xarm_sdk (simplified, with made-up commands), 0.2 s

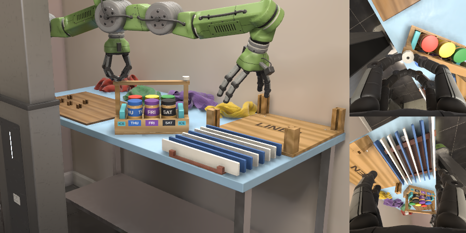R 291 -607 223, 11 33 -94, -95 31 0, 126, tips 18 -74 147, 18 74 147, -18 74 147, -18 -74 147. L 232 -71 207, 0 -1 -100, 89 -45 0, 18, tips 18 17 146, 18 -17 145, -18 -5 142, -18 5 142. Base. Camera -818 -1402 532, 69 67 -27, 70 -71 0
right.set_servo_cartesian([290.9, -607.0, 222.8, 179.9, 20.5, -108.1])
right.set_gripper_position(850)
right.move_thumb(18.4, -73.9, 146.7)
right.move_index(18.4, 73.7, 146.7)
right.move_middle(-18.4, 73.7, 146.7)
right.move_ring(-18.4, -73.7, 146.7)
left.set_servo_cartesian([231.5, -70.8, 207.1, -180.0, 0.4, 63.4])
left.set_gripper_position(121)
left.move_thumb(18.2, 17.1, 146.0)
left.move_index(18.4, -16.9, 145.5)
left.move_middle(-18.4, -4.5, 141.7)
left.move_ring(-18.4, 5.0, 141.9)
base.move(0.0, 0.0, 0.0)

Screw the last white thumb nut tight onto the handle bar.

right.set_servo_cartesian([290.4, -607.0, 222.9, 179.9, 20.5, -108.2])
right.move_index(18.4, 73.6, 146.7)
right.move_middle(-18.4, 73.6, 146.7)
right.move_ring(-18.4, -73.6, 146.7)
left.set_servo_cartesian([226.9, -67.7, 208.7, -180.3, 0.1, 48.9])
left.set_gripper_position(21)
left.move_thumb(18.2, -14.3, 128.3)
left.move_index(18.4, 24.3, 119.5)
left.move_middle(-18.4, 23.5, 121.7)
left.move_ring(-18.4, -24.8, 121.1)
base.move(-0.1, 0.1, 0.0)
